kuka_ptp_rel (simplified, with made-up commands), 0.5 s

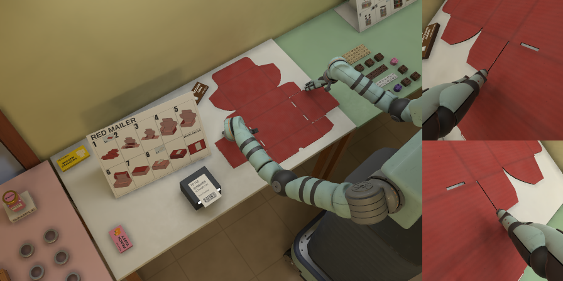R joints 33 14 -6 76 47 -105 43, 523 -223 805, -37 -2 -93, 93 3 -37, 24, tips 47 87 62, 22 118 85, 3 129 86. L joints 49 18 -11 48 54 -89 17, 587 236 805, -36 11 -93, -88 29 37, 25, tips 46 -87 62, 22 -120 81, 3 -129 86. Torso joints 297. Base. Camera -19 855 2404, 38 -31 -87, -66 -76 -1

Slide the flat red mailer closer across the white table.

R: PTP_REL {A1 -2.00, A2 -0.19, A3 0.14, A4 3.10, A5 0.28, A6 -1.54, A7 0.84}
R: GRIP(23.2)
R: SET_middle({middle_x 0.9, middle_y 0.4, middle_z -1.9})
L: PTP_REL {A1 -3.06, A2 0.30, A3 0.32, A4 5.68, A5 0.50, A6 -2.97, A7 2.39}
L: GRIP(24.7)
L: SET_middle({middle_x 1.0, middle_y 0.2, middle_z -1.1})
